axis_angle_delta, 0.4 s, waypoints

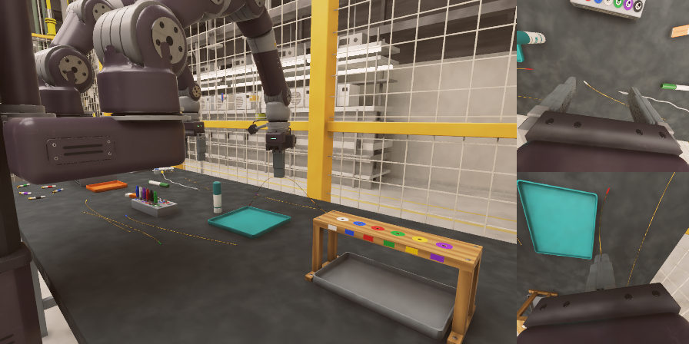R 513 -103 129, 1 -3 -100, 93 36 0, 0. L 455 244 158, 0 0 -100, 0 100 0, 94. Base. Camera -174 -625 295, 74 65 -19, 66 -75 -1

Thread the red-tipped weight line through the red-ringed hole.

right position: -2.5 -5.1 10.7; rotation: -0.12 -0.06 0.99 19.8; gripper: 0.2
left position: 0.0 0.0 0.0; rotation: 0.48 -0.88 -0.01 0.1
base: 0.0 0.0 0.0
